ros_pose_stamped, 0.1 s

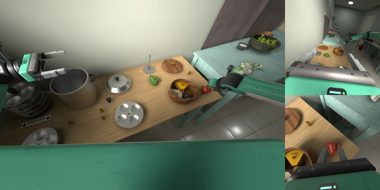R 571 -484 86, 56 -17 -81, -28 -96 1, 34. L 487 317 363, 37 -92 -7, -93 -37 -1, 110. Camera 125 -2 638, 57 -2 -82, -3 -100 0
right_pose: {position: {x: 0.5714, y: -0.4836, z: 0.0858}, orientation: {x: 0.942, y: -0.132, z: 0.304, w: 0.046}}
right_gripper: {position: 0.0337}
left_pose: {position: {x: 0.4875, y: 0.3166, z: 0.3629}, orientation: {x: 0.604, y: -0.412, z: 0.567, w: 0.378}}
left_gripper: {position: 0.1100}

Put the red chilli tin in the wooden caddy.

right_pose: {position: {x: 0.5797, y: -0.4892, z: 0.0673}, orientation: {x: 0.943, y: -0.132, z: 0.303, w: 0.046}}
left_pose: {position: {x: 0.4874, y: 0.3166, z: 0.3629}, orientation: {x: 0.604, y: -0.412, z: 0.567, w: 0.378}}
